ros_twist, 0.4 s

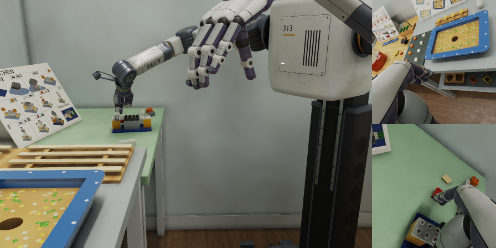R 396 -679 824, 11 -9 -99, -46 -89 3, 96, tips 16 -11 123, 23 104 125, 6 105 125, -10 40 66, -21 39 60. L 592 199 1085, 0 0 -100, -100 0 0, 96, tips 15 12 123, 21 -106 124, 4 -106 125, -13 -107 122, -28 -104 102. Base. Camera 941 592 1150, -55 -79 -26, -82 58 -1

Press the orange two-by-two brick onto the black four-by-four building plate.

right_twist: {linear: {x: -0.035, y: -0.028, z: 0.035}, angular: {x: 0.00, y: 0.00, z: -0.02}}
right_gripper: {position: 0.075}
right_thumb: {thumb_x: -0.001, thumb_y: 0.045, thumb_z: 0.001}
right_index: {index_x: 0.000, index_y: -0.034, index_z: 0.000}
right_middle: {middle_x: 0.001, middle_y: -0.032, middle_z: 0.000}
right_ring: {ring_x: 0.000, ring_y: 0.000, ring_z: 0.000}
right_little: {little_x: 0.000, little_y: 0.000, little_z: 0.000}
left_twist: {linear: {x: 0.000, y: 0.000, z: 0.000}, angular: {x: 0.00, y: 0.00, z: 0.00}}
left_gripper: {position: 0.096}
left_thumb: {thumb_x: 0.000, thumb_y: 0.000, thumb_z: 0.000}
left_index: {index_x: 0.000, index_y: 0.000, index_z: 0.000}
left_middle: {middle_x: 0.000, middle_y: 0.000, middle_z: 0.000}
left_ring: {ring_x: 0.000, ring_y: 0.000, ring_z: 0.000}
left_little: {little_x: 0.000, little_y: 0.000, little_z: 0.000}
cmd_vel: {linear: {x: 0.000, y: 0.000}, angular: {z: 0.000}}
